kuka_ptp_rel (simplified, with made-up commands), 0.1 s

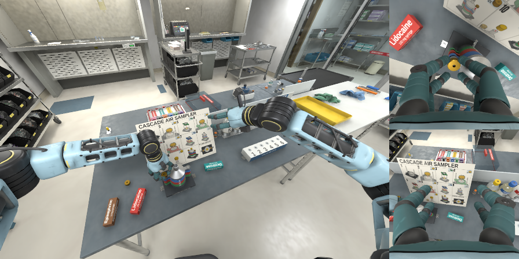R joints 55 62 -46 128 54 -63 126, 543 -159 381, 74 35 -57, 42 -91 0, 83, tips 19 -50 131, 19 49 131, -19 49 131, -19 -49 131. L joints 84 36 -103 100 82 -70 -161, 460 105 143, 3 -7 -100, 69 -72 7, 14, tips 18 15 131, 19 -15 131, -19 -15 131, -19 15 131. Torso joints 842. Base. Camera 138 -9 698, 73 -7 -68, -10 -100 0

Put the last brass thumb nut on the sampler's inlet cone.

R: GRIP(82.2)
L: PTP_REL {A1 0.42, A2 1.75, A3 0.50, A4 0.60, A5 0.41, A6 -0.83, A7 6.60}
L: GRIP(23.6)
